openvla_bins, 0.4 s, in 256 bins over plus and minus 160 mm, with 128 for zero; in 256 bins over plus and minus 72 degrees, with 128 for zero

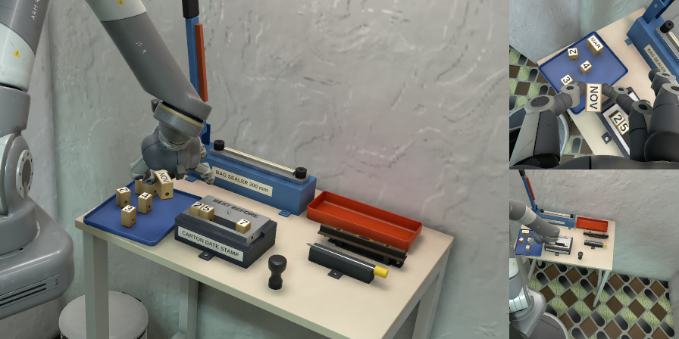R -191 10 1599, -23 40 88, 92 -20 33, 21, tips 0 -24 175, 30 96 176, 0 20 177, -30 96 176. Base. Camera 903, 7 -88 -46

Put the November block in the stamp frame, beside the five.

195 147 108 132 88 107 11 128 128 128 128 128 128 128 128 128 128 128 128 128 128 128
